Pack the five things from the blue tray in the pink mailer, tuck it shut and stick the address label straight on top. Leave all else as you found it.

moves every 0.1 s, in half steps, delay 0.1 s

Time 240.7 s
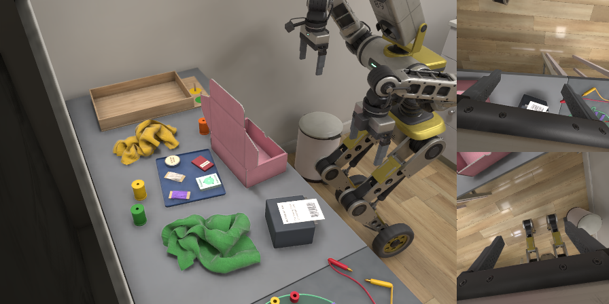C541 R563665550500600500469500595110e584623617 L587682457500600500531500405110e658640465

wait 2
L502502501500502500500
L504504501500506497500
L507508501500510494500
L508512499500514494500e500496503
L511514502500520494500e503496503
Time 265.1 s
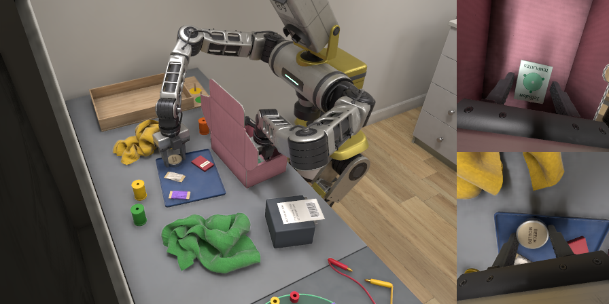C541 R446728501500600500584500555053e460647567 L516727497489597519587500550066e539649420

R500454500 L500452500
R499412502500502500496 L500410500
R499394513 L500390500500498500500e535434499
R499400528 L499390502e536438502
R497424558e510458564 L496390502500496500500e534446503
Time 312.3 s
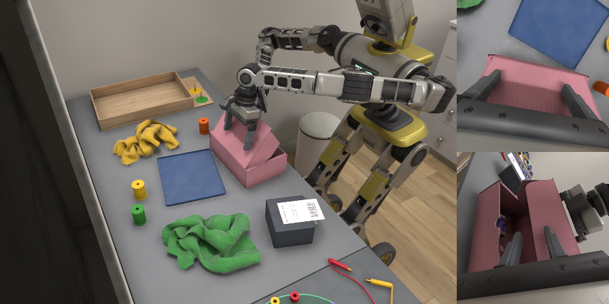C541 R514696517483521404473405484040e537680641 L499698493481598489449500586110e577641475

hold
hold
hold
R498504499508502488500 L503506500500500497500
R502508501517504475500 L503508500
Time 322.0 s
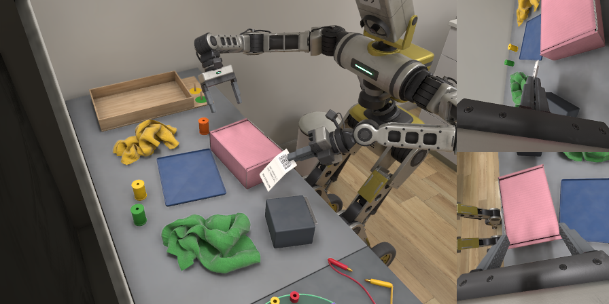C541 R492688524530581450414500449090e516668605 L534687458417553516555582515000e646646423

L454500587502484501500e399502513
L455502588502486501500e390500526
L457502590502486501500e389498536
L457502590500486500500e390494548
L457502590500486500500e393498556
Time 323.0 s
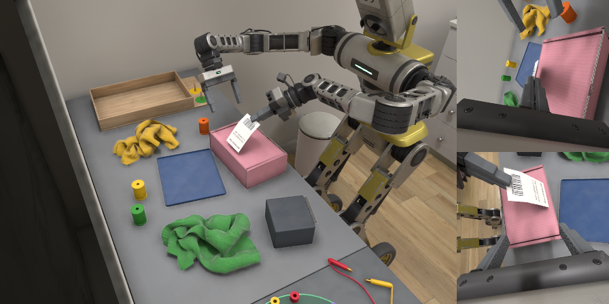C541 R491688524530581449414500449090e516668605 L511688505415553494549582530000e592644447

L501500498
hold
L502512501
R500500500500500500460 L504528501
R509512481506500502460 L510540504
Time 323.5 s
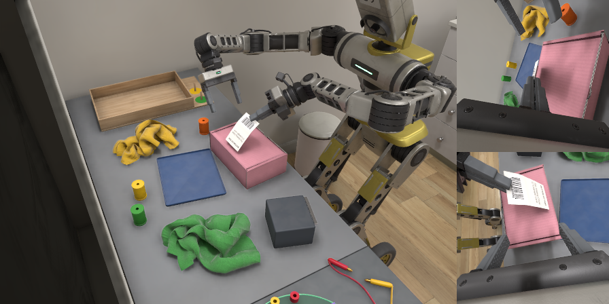C541 R492688524530581450414500449090e516668605 L511689506415553494549582530000e591644447

R523532452510500506460 L516538509
R535544429515500507473e495502454 L519538511
R537546426515500507500e494500442 L518540510
R532542433515500507500e499502443 L513542506
R530542441512500508500e501504448 L507542504
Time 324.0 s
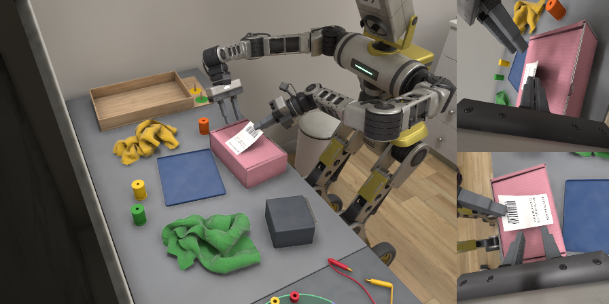C541 R498696511526587458414501449030e515669596 L515699508415553494549582529000e589651448

R522538456509500505500 L505532504
R515536471506500502500
R510534482 L500502500
R509534487
R505526491
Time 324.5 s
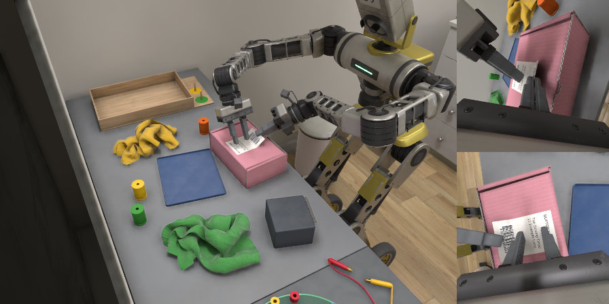C541 R504707500523591465414502449030e516671586 L516706508415553494549582529000e588655448

R503514497
hold
hold
L500500500500500500510
L500500500500500500507
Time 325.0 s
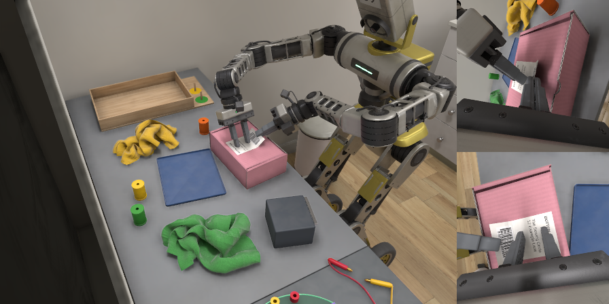C541 R504708499522591464414500449030e516672586 L516706508415553494549582530000e588655448

hold
hold
L500500500500500500509
R503514497497498503500 L497496497
R503514497496498507500 L498492499
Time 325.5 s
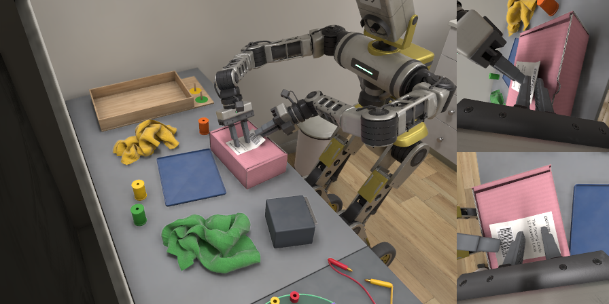C541 R504708499521591464414500449030e516672586 L516706509415553494549582529013e588655448

L509484505
R503512497500500500500 L525476511501500498507
R503512497499500502500 L540468506e511470494
R504508498497500503500 L552464489500500500530
R506496500497500503500 L557462462
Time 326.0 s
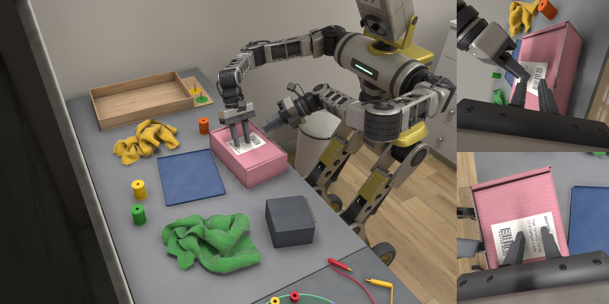C541 R504708499518591462414495448030e516673587 L523699510415553494549582530035e590651447

R515484505 L557462438500500500531
R535484520499500502500 L556464427
R549498532 L548470433e589482443
R536518523 L527484463e554486468
R515526510 L508498488
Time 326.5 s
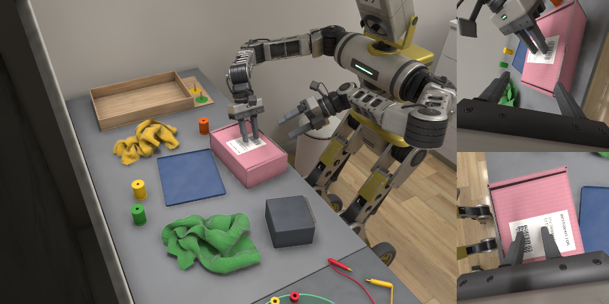C541 R512707503516591461415493448030e516673593 L537690494415553494549582530080e609645433

R503520503
hold
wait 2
R499508504503500500509
R494476513
R488440526503500500525
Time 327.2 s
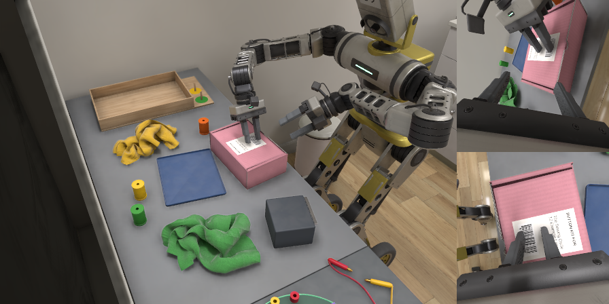C541 R513709504517590460414493449035e516674595 L537690493415553494549582530080e611644432

R479416540500500500500e496458523
R474420551501500496520e498458530
R471424557 L500500500
R474432554503498497500
R484458534
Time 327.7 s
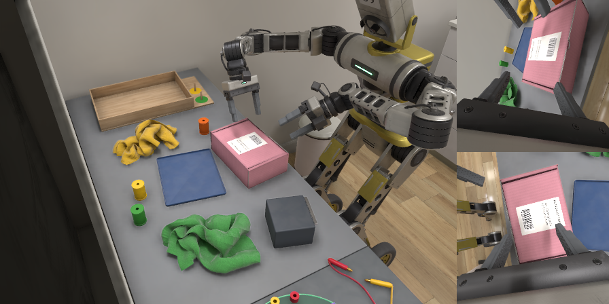C541 R507690515518590461414495449080e516665602 L537690493415553494549582530080e611644432

R494486510
hold
hold
hold
hold
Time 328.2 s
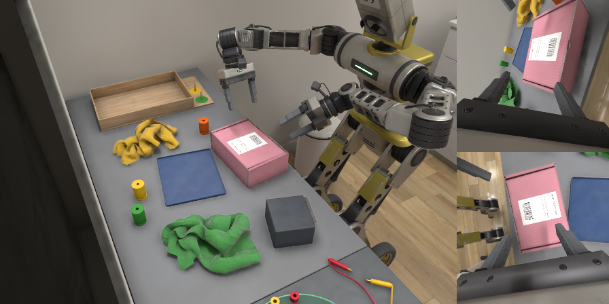C541 R505684520519591462415497448080e516663603 L537690493415553494549582530080e611644432

hold
hold
hold
hold
hold
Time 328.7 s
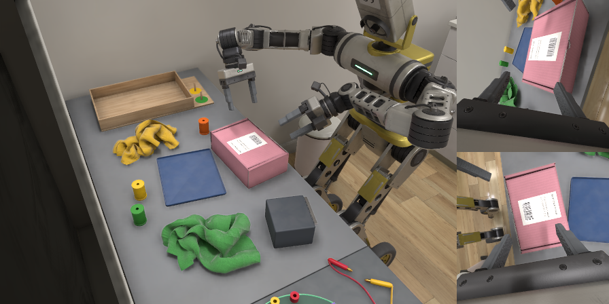C541 R505684520519591462415497448080e516663603 L537690493415553494549582530080e611644432

done
